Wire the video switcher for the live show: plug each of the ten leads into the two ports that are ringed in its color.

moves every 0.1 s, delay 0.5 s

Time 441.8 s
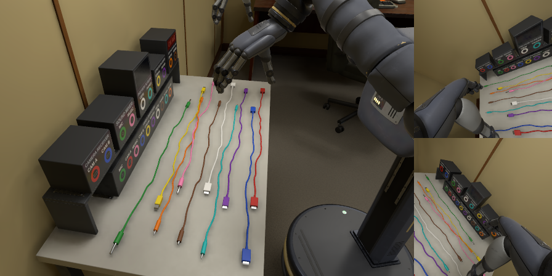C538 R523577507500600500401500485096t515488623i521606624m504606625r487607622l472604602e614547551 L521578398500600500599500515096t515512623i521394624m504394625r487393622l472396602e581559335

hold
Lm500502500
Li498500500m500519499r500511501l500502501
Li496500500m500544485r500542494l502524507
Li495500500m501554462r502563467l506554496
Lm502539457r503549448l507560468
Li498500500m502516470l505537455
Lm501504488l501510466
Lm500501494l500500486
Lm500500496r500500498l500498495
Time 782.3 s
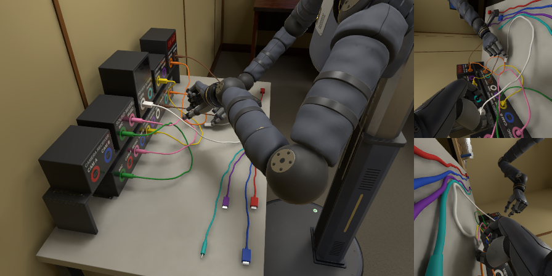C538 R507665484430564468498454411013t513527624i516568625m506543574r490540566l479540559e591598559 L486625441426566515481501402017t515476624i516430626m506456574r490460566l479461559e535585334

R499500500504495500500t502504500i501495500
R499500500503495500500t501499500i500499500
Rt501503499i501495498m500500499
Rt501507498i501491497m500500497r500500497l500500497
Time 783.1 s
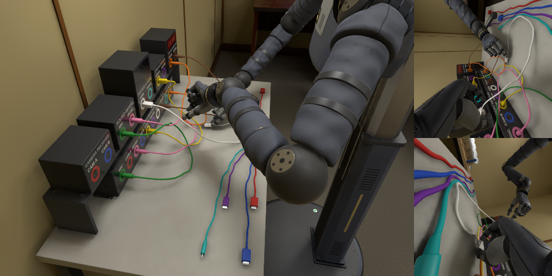C538 R507665484432565467505458409008t514531624i515564626m506543574r490540566l479540559e588596560 L486625441426566515481501402017t515476624i516430626m506456574r490460566l479461559e535585334

R501502497511501503500m500500497r500500497l500501498
R501503497513501504500
R500504497514501504500m500500497r500501497l500500498
R500504497514501504500
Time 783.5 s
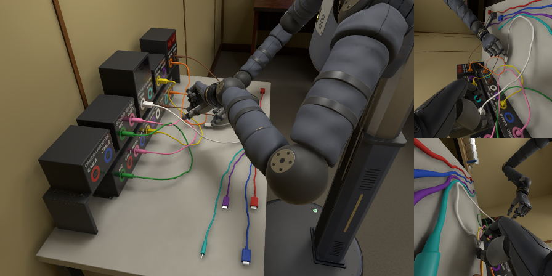C538 R507665484432565467505459409007t514532624i515563625m506544571r490540562l479540556e587595560 L486625441426566515481501402017t515476624i516430626m506456574r490460566l479461559e535585334

R500504498513500503500m500500497l500501498
R500504498511500503500t503505499r499501499
R500503499508500502500
R500502499504500500500i501491498m500501499r500501499l500500499
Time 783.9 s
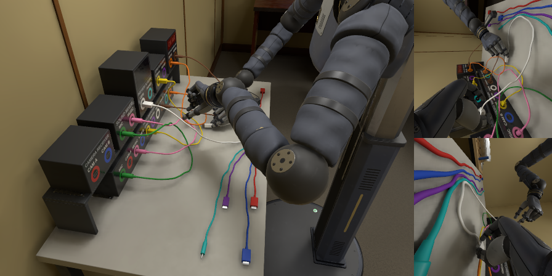C538 R507666483428566479505475403007t513532623i515564625m506544567r490540559l479541554e588594561 L486625441426566515481501402017t515476624i516430626m506456574r490460566l479461559e535585334

hold
hold
R500502501500500500500t503506499r500501499
hold
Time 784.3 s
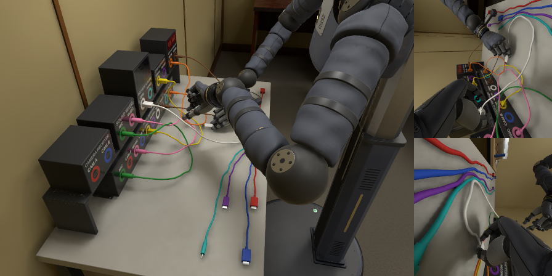C538 R507667483425565491505493400007t513532623i515564625m506544564r490541557l478542552e585594562 L486625441426566515481501402017t515476624i516430626m506456574r490460566l479461559e535585334

hold
R499500501t504508498i502490497
R499497501t504510497i502488496
R499494500i502487496
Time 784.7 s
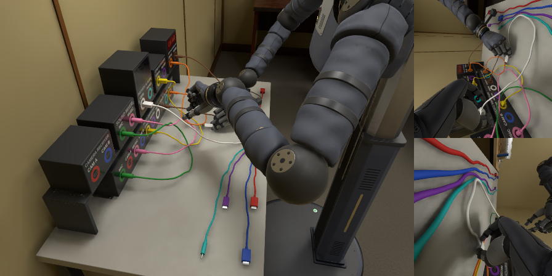C538 R507667483425565493505495400007t513532624i515563625m506545563r490542556l478542551e584593562 L486625441426566515481501402017t515476624i516430626m506456574r490460566l479461559e535585334

R499490500t501510497i501489497
R499485500t500506499i501494499
R498482500t499504499i501495499m500500501r500500501l501500501
R499484500m500500502r500500502l501500502
R499488500l501499502
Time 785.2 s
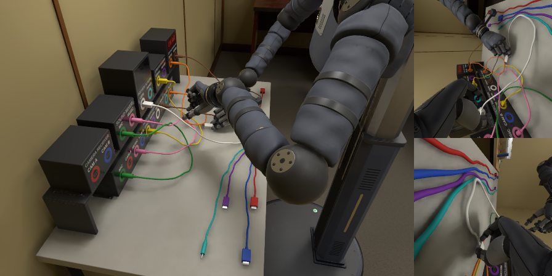C538 R507666483425565493505495400007t515532624i516563625m506545563r490543556l478542551e584593562 L486625441426566515481501402017t515476624i516430626m506456574r490460566l479461559e535585334

R499493500t500505499
hold
hold
hold
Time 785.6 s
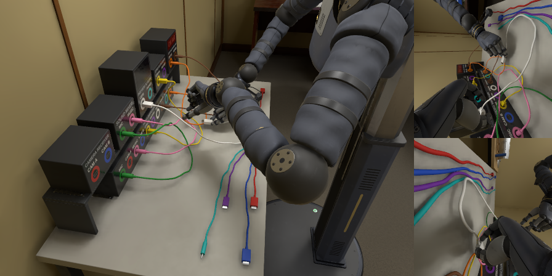C538 R507661483425565493505495400008t516531624i515563626m506545563r490543556l478542551e582589565 L486625441426566515481501402017t515476624i516430626m506456574r490460566l479461559e535585334

R497498500m500499501r500499501l500500501
R494496500500501499500t499504499i500495499m500499502
R488492501500502499500r500499501
R482489501500502499500r500500501
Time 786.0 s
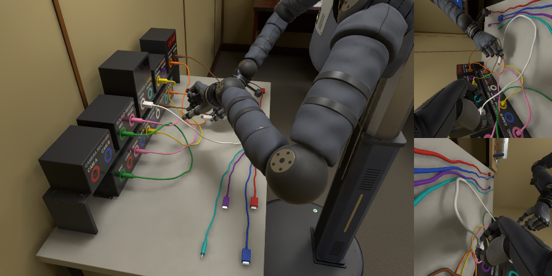C538 R506657483425565493505495400008t515531624i516563625m506545565r490543558l479541553e581586566 L486625441426566515481501402017t515476624i516430626m506456574r490460566l479461559e535585334

R477489502499502498500i501495499m500500501l500500501
R473490503499503498500
R471493503499503498500m500500501r500500501
R471497503500503498500
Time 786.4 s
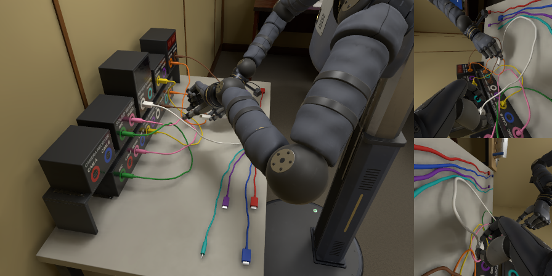C538 R505656483425566493504495400008t515531624i515563626m506544566r490542559l479541554e579586566 L486625441426566515481501402017t515476624i516430626m506456574r490460566l479461559e535585334

R471499504500503498500
R471501504499503498500
R471503504499503499500
R472505505500502499500
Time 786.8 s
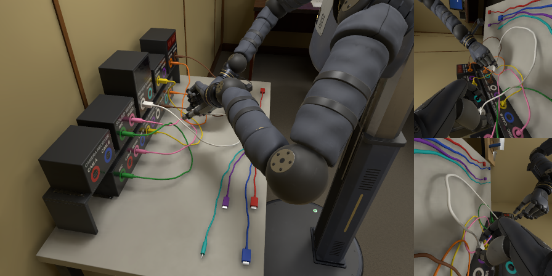C538 R496652484426567495501494400008t514531624i515563626m506543567r490542560l478541554e571581566 L486625441426566515481501402017t515476624i516430626m506456574r490460566l479461559e535585334

R475507504500502499500
R478508503499502499500
R485507503
R491504502
